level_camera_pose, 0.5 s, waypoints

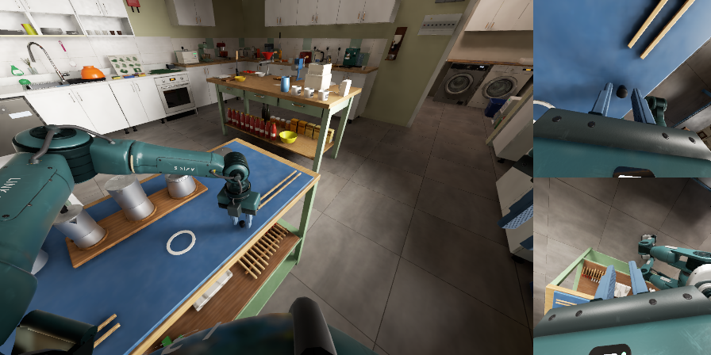R 368 218 151, -1 100 -1, -8 -1 -100, 25. L -77 457 350, -1 100 0, 96 1 -27, 34. Base. Head 11 39. Camera 1310, 0 62 78, 100 0 0
R592555288499600499492499400025 L481614337499600500596501473034 B500500500 E500500

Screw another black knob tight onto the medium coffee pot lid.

R592555288499600500492500400025 L481614337499600500596501473000
